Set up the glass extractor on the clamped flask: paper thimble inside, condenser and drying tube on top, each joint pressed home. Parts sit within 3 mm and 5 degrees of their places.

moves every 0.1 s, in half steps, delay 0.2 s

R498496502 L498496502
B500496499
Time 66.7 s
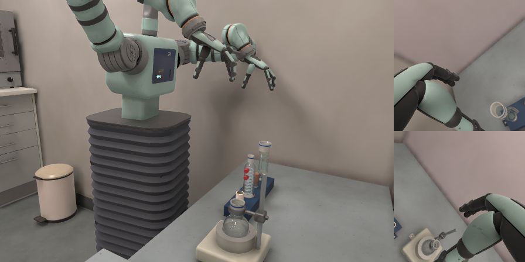C515 R513513439500600500593500464081t513490603i518589604m503590605e420447439 L556526504500600500407500536080t513510603i518411604m503410605e557495583

B499487495
B498475491
B498463487
B497453483
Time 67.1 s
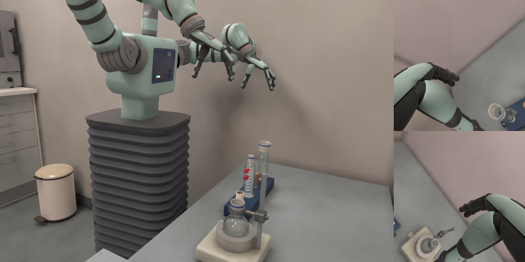C515 R510513435499600499593500463081t513490603i518589604m503590605e416447434 L554526499499600499407500537080t513510603i518411604m503410605e555494577

L492498489 B496445480
B496439479
B496437478
B496438477
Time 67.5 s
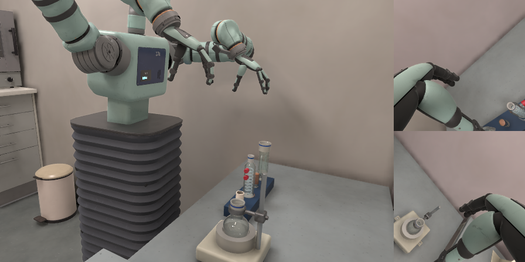C515 R489513405500600500590500457081t513490603i518589604m503590605e400447415 L538526466500600500410500543080t513510603i518411604m503410605e547494549

R499496506 B496440478
B496446481
B497454484
B498464487
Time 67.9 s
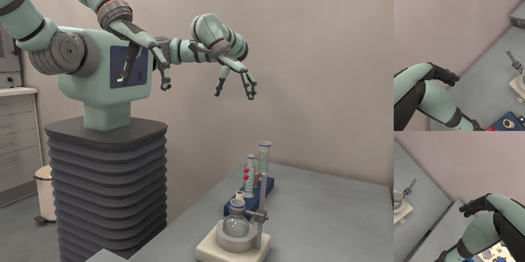C515 R469514379500600501587500452081t513490603i518589604m503590605e380447395 L522526438500600501413500549080t513510603i518411604m503410605e535494520

B499475491
B499488495
hold
hold
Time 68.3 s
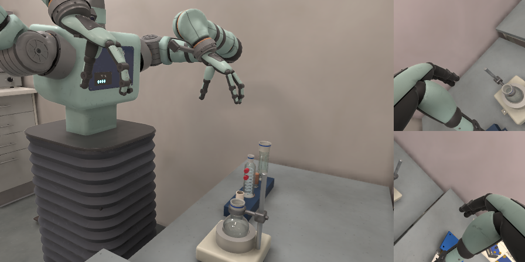C515 R461514371500600501586500449081t513490603i518589604m503590605e371446387 L515526428500600501414500551080t513510603i518411604m503410605e530495507

hold
hold
hold
hold
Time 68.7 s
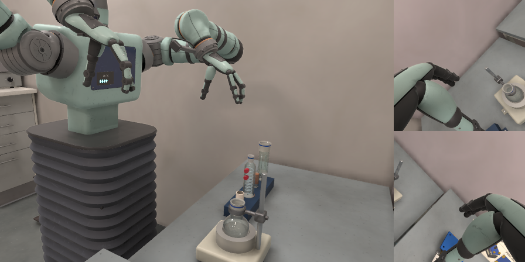C515 R462513372500600500586500449081t513490603i518589604m503590605e371447387 L516526429500600500414500551080t513510603i518411604m503410605e530495507

hold
hold
hold
hold
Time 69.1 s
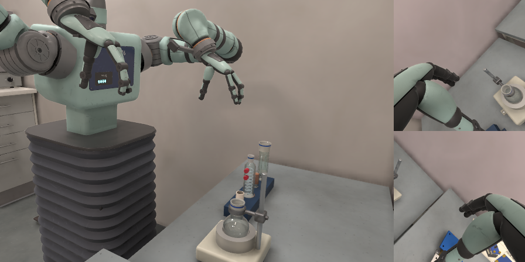C515 R462513372500600500586500449081t513490603i518589604m503590605e371447387 L516526429500600500414500551080t513510603i518411604m503410605e530495507

Li501500500
Lm501500500
Li502500500m502500500
hold
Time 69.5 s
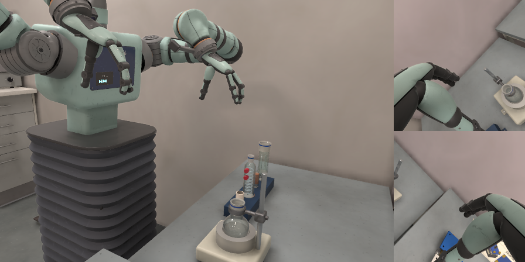C515 R462513371500600500586500449081t513490603i518589604m503590605e371447387 L516526429500600500414500551080t513510603i518411604m504410605e530495506

hold
hold
hold
L506504513t500499500i500503501m500501500
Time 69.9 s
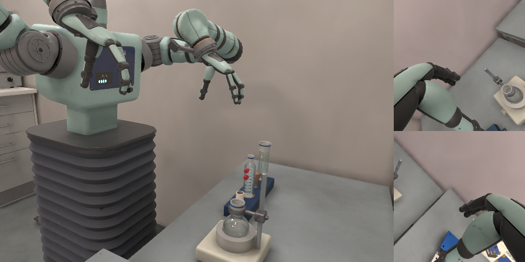C515 R462513372500600500586500449081t513490603i518589604m503590605e371447387 L516526429500600500414500551080t513510603i520411604m505410605e530495507

L517510530t500494501i500509501m500507500
L530518550t500489501i500514501m500512500
L541522564t500487501m500512500
L551526577t500494500i500503500m500505500e515538583
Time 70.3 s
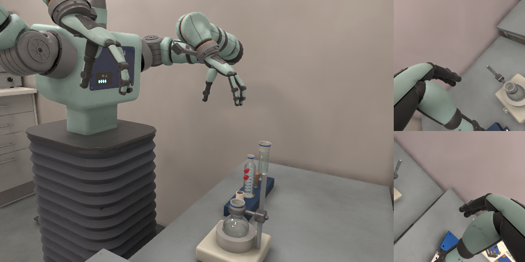C515 R462513371500600500586500450081t513490603i518589604m503590605e371447387 L521530436500600500414500551069t513503604i520423606m505419605e532497513

L556528582t500495500i500502500m500505500e511542593
L556528586t500496500i500502500m500503500e503538599
L556528586t500487500i500507500m500507500e496534600
L556526586t500497500i500501500m500501500e490528601
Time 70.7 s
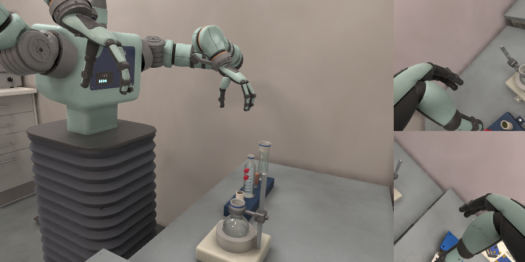C515 R462513372500600500586500449081t513490603i518589604m503590605e371447387 L531535451500600500414500551058t513496605i520425606m505425605e534505534

L556526584t500502500
L556528584
L556530584
L556532584
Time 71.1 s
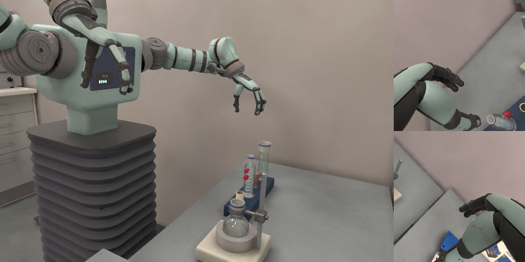C515 R462513372500600500586500449081t513490603i518589604m503590605e371447387 L546543472500600500414500551055t513494605i520427606m505426605e531510556

L556534582
L553538581
L551542579
L548546573
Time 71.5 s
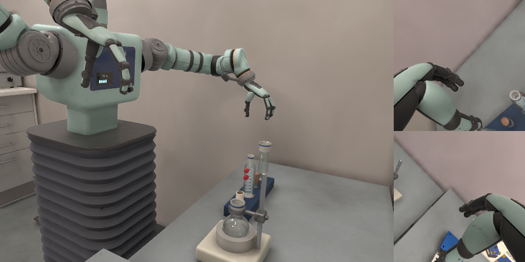C515 R462513372500600500586500449081t513490603i518589604m503590605e371447387 L557550488499600500414500551056t513495605i520427606m505426605e523510574

L543550564
L530552548
L519546531
L508534515
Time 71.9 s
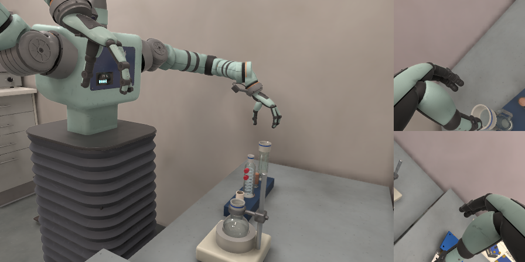C515 R462513372500600500586500449081t513490603i518589604m503590605e371447387 L567563503500600500414500551056t513495605i520427606m505426605e517511582

L503522506
L498510502
hold
L498498500
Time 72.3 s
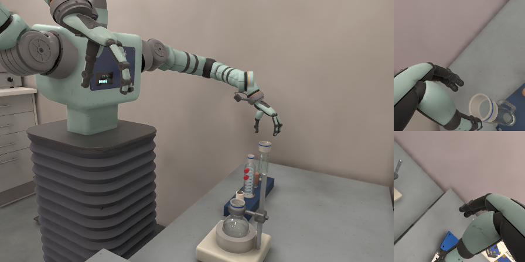C515 R462513372500600500586500449081t513490603i518589604m503590605e371447387 L568568504500600500414500551056t513495605i520427606m505426605e516514583

hold
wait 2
L496494501
L496492499
hold
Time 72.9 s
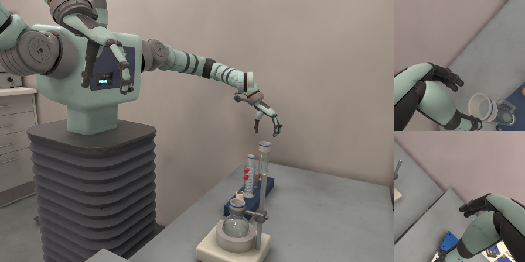C515 R462513372500600500586500449081t513490603i518589604m503590605e371447387 L567567504500600500414500551056t513495605i520427606m505426605e516514583

L498496500
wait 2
L500516500
L500536500
L498548502
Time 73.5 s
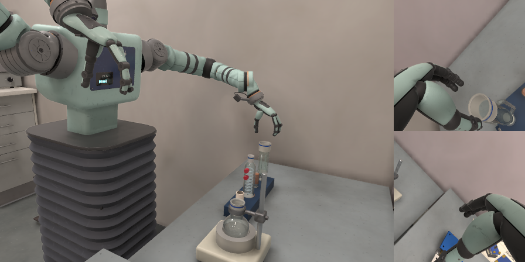C515 R462513372500600500586500449081t513490603i518589604m503590605e371447387 L567568504500600500414500551056t513495605i520427606m505426605e516515582

L498548502
L498536500
L498524500
L498510500
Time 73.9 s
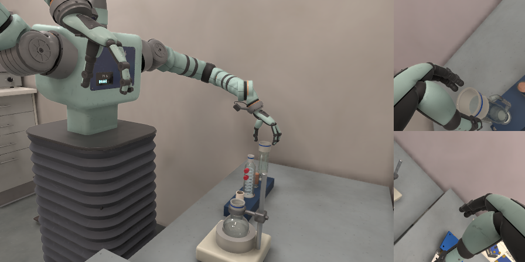C515 R462513372500600500586500449081t513490603i518589604m503590605e371447387 L568579504500600500414500551056t513495605i520427606m505426605e515521581

hold
hold
Lt500498500i500502500m500503500
Lt500496500i500504500m500505500
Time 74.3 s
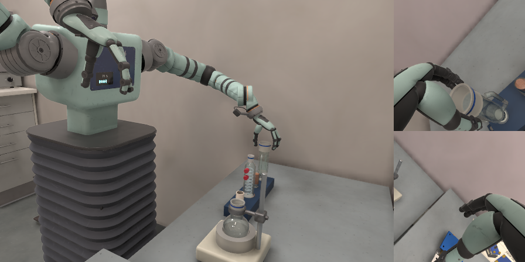C515 R462513372500600500586500449081t513490603i518589604m503590605e371447387 L568581504500600500414500551056t513495605i520427606m505426605e515522581

Lm500505500
Lt500496500i500504500m500505500
Lt500496500i500504500m500505500
Lt500496500i500504500m500505500
Lt500496500i500505500m500505500
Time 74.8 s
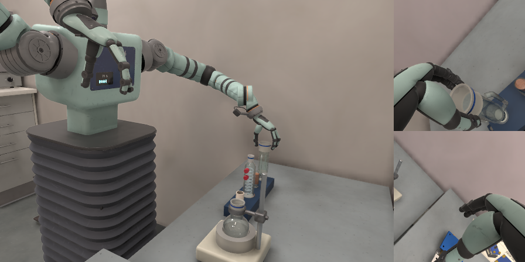C515 R462513372500600500586500449081t513490603i518589604m503590605e371447387 L568581504500600500414500551047t513491605i520431606m505432605e515522581

Lt500496500i500505500m500505500
Lt500501500i500506500m500501500
Lt500500499i500501500m500501500
Lt501486498i500506499m500506498
